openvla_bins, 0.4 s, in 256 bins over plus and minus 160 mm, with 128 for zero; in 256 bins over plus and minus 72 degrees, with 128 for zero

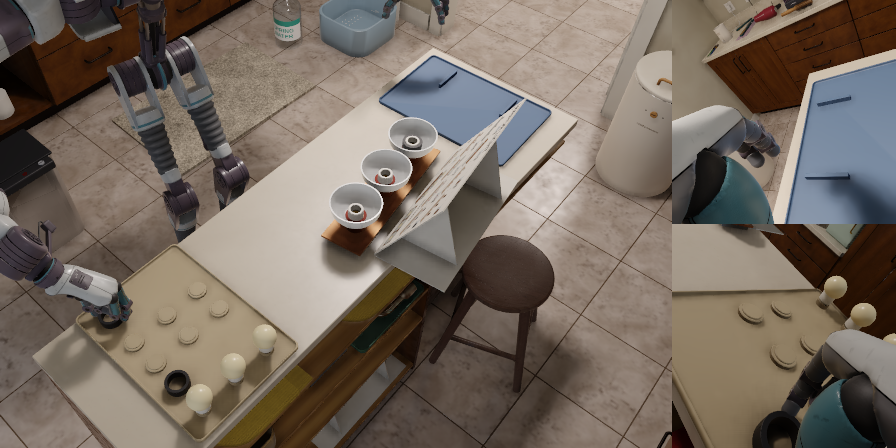R -501 196 1434, 0 63 78, 98 15 -12, 27, tips 21 25 153, 22 91 155, 8 54 82. L 224 -596 1865, 0 63 77, -99 -11 9, 119, tips 22 22 148, 30 -138 149, 6 -138 150. Camera 1267, 0 -63 -78

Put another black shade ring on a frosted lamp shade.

163 97 124 128 121 119 26 128 128 128 128 128 128 128 130 127 128 128 128 128 128 128 255 128 128 128 128 128 128 128 128 128
